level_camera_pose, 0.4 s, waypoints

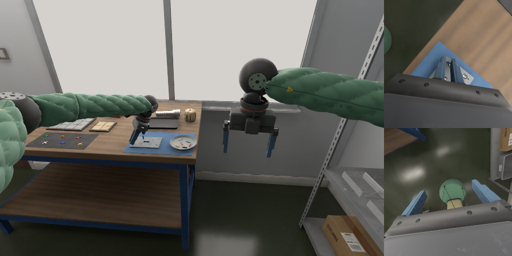R 157 321 462, 0 100 0, 98 0 -19, 110. L -301 519 826, -46 86 -20, -39 0 92, 13. Camera 551, 0 47 88, 100 0 0
R539580365500600500598500481110 L425630456454586480461500592013

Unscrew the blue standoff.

L424630456457586526552500585013
